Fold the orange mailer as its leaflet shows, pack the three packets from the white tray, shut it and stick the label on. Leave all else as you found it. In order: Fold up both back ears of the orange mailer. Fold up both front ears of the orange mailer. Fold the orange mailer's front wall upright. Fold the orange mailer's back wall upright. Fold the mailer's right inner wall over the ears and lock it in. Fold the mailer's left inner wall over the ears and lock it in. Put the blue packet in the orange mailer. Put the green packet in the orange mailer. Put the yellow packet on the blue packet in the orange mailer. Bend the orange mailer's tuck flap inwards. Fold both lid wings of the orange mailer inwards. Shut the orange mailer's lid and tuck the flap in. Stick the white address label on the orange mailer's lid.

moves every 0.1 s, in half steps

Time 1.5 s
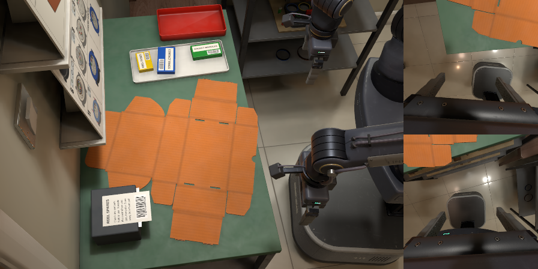C561 R579725429500600500506500600110e634634474 L563731335500600500505500600110e632635327

R502498501 L502498501
B505500503
B517501512
B533503524
R496502499 B547505534
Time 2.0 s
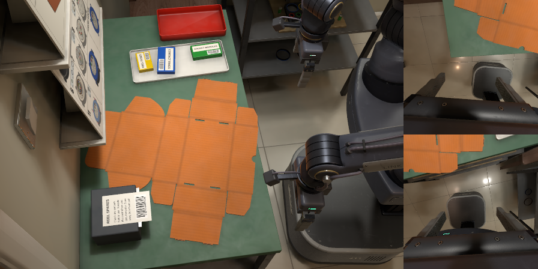C561 R569725425500600500501500600110e625634473 L558731330500600500501500600110e628636326

B554506539
B556506540
B548504534
B536503526
B519502514
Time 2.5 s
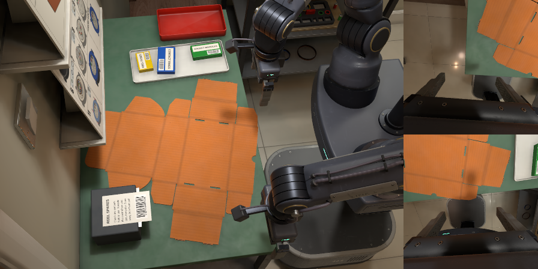C561 R543726411500600500489500599110e592634465 L543731316500600500489500599110e613635319

hold
hold
hold
hold
hold
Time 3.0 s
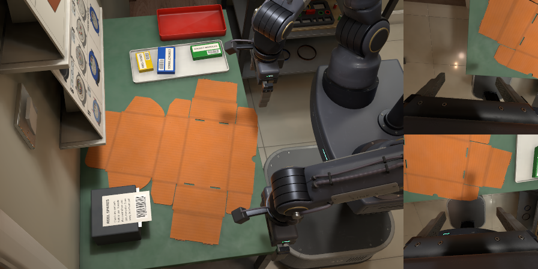C561 R543725411500600500489500599110e591634464 L543731315500600500489500599110e612635319

hold
hold
R473512514499504502482 L463508514500504503482
R443526526500510503463 L424520526500510503463
R425536535500512503500 L401526536500512503500
